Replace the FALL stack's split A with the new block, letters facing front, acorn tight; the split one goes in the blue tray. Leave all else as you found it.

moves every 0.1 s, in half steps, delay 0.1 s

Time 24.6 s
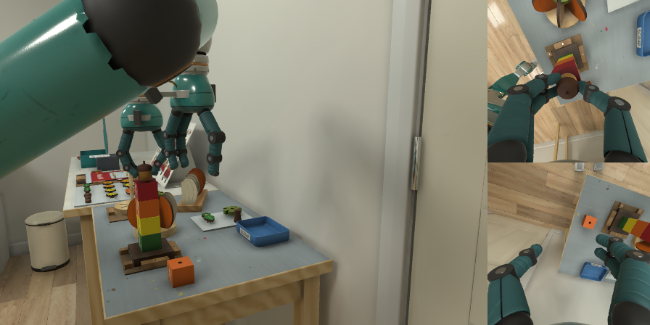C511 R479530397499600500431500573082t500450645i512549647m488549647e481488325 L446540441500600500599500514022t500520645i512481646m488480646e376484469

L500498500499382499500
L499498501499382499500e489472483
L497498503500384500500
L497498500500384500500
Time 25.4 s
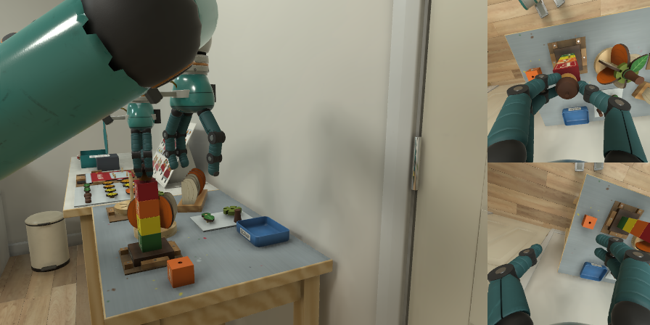C511 R479530397499600500431500573082t500450645i512549647m488549647e481488325 L445540441500600500458500591022t500520645i512481646m488480646e373472460

L499498499500432500500
L499498501500474500500t500487495i500509497m500510497
Lt500490497i500507498m500508498
hold
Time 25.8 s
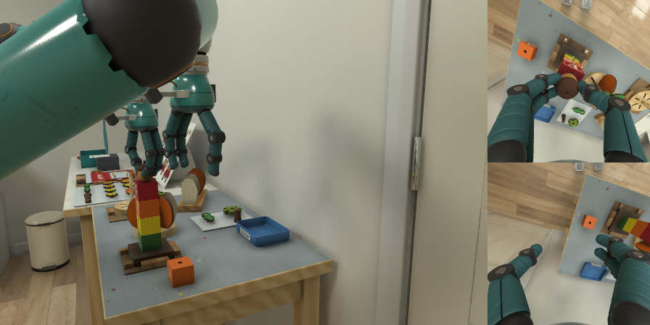C511 R479530397499600500431500573082t500450645i512549647m488549647e481488325 L445540441500600499425500566022t500520645i512481646m488480646e373470458

hold
hold
hold
L499496499
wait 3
L500498500501496501500t500495498i500504499m500504499
L500498500501494501500t500501500i500501500m500501500
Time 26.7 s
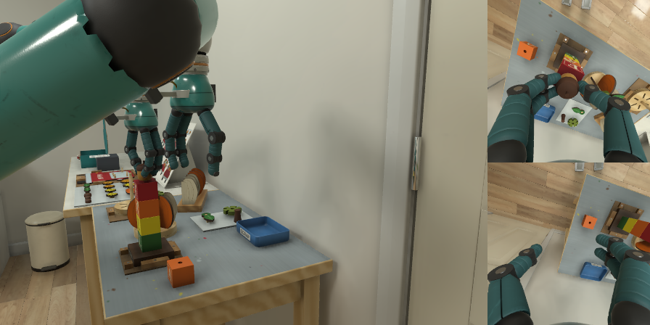C511 R479530397499600500431500573082t500450645i512549647m488549647e481488325 L445540441500600500425500566023t500520645i512481646m488480646e372470458

L500498500500496500500t500502500i500498500m500499500
L500498500500506500500t500502500i500497500m500497500
L500498500500548500500t500503500i500496500m500496500e503520524
L501500499500594500500t500506500i500494500m500493500e509546549
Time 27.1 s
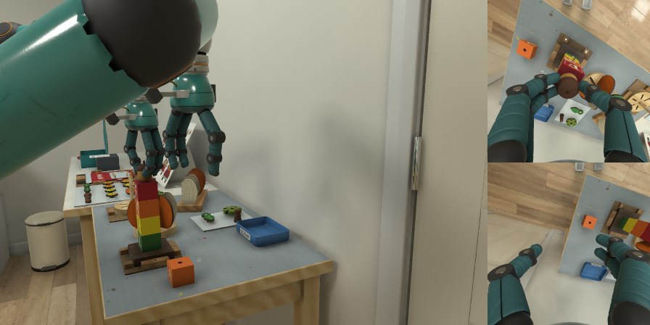C511 R479530397499600500431500573082t500450645i512549647m488549647e481488325 L445540441500600500424500565028t500523646i512479646m488478647e373470457

L503502503500614500500t500506500m500495500
L503502503500618500500i500496500
L501498501500618500500t500501500
L501500499500618500500
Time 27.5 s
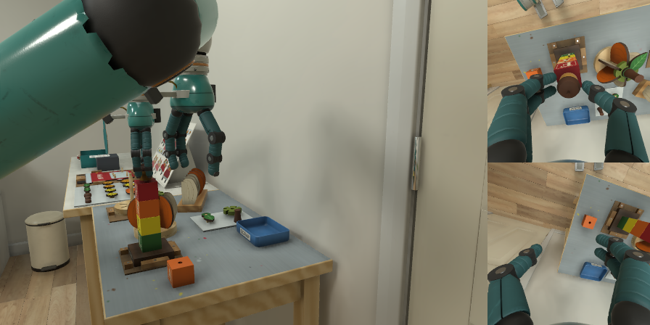C511 R479530397499600500431500573082t500450645i512549647m488549647e481488325 L446540442500600500503500600040t500530646i512473646m488472647e375480467

L501502499501618499500
L501502499501620499500
L500500500500620500500
L501500499500618500500
